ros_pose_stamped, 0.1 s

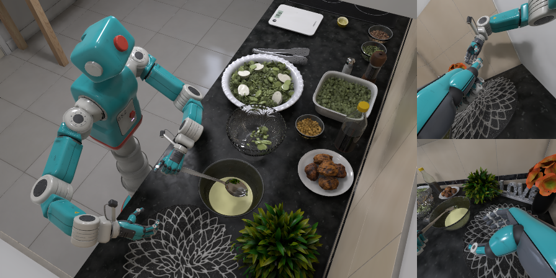R 385 -288 1101, 0 86 -50, 97 -13 -23, 41, tips 10 6 82, 14 56 82, 3 56 82, -8 56 81, -18 58 72. L 322 -146 1038, -28 -58 -77, -34 81 -48, 0, tips 36 -66 51, 16 -31 37, 3 -30 36, -9 -28 32, -20 -28 31. Camera 719 -502 1936, -31 49 -82, 88 48 -4
right_pose: {position: {x: 0.3853, y: -0.2875, z: 1.1006}, orientation: {x: -0.688, y: -0.526, z: -0.303, w: 0.396}}
right_gripper: {position: 0.0409}
right_thumb: {thumb_x: 0.0099, thumb_y: 0.0056, thumb_z: 0.0820}
right_index: {index_x: 0.0138, index_y: 0.0563, index_z: 0.0823}
right_middle: {middle_x: 0.0027, middle_y: 0.0564, middle_z: 0.0824}
right_ring: {ring_x: -0.0083, ring_y: 0.0562, ring_z: 0.0806}
right_little: {little_x: -0.0179, little_y: 0.0581, little_z: 0.0723}
left_pose: {position: {x: 0.3220, y: -0.1461, z: 1.0384}, orientation: {x: 0.125, y: -0.931, z: 0.285, w: 0.189}}
left_gripper: {position: 0.0000}
left_thumb: {thumb_x: 0.0355, thumb_y: -0.0664, thumb_z: 0.0515}
left_index: {index_x: 0.0157, index_y: -0.0313, index_z: 0.0374}
left_middle: {middle_x: 0.0032, middle_y: -0.0302, middle_z: 0.0356}
left_ring: {ring_x: -0.0087, ring_y: -0.0284, ring_z: 0.0318}
left_little: {little_x: -0.0198, little_y: -0.0282, little_z: 0.0310}

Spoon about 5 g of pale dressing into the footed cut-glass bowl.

right_pose: {position: {x: 0.3852, y: -0.2856, z: 1.1010}, orientation: {x: -0.688, y: -0.526, z: -0.303, w: 0.396}}
right_gripper: {position: 0.0413}
right_thumb: {thumb_x: 0.0099, thumb_y: 0.0051, thumb_z: 0.0818}
right_index: {index_x: 0.0141, index_y: 0.0555, index_z: 0.0827}
right_ring: {ring_x: -0.0081, ring_y: 0.0561, ring_z: 0.0806}
left_pose: {position: {x: 0.3232, y: -0.1455, z: 1.0396}, orientation: {x: 0.125, y: -0.932, z: 0.285, w: 0.187}}
left_thumb: {thumb_x: 0.0354, thumb_y: -0.0664, thumb_z: 0.0515}
left_index: {index_x: 0.0158, index_y: -0.0339, index_z: 0.0361}
left_middle: {middle_x: 0.0032, middle_y: -0.0328, middle_z: 0.0345}
left_ring: {ring_x: -0.0089, ring_y: -0.0312, ring_z: 0.0305}
left_little: {little_x: -0.0199, little_y: -0.0296, little_z: 0.0298}
